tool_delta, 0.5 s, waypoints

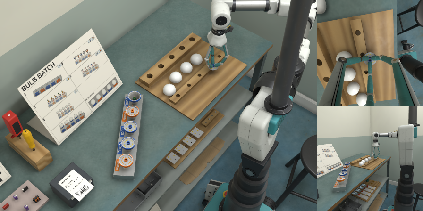R 253 1427 1352, 0 100 0, 19 -1 -98, 9, tips 0 -11 199, 8 5 199, -11 6 200. Base. Camera 1488, 0 79 61, 100 0 0

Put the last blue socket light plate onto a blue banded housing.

R298568473500499470491t500506498i491496497m509495496 B500500500
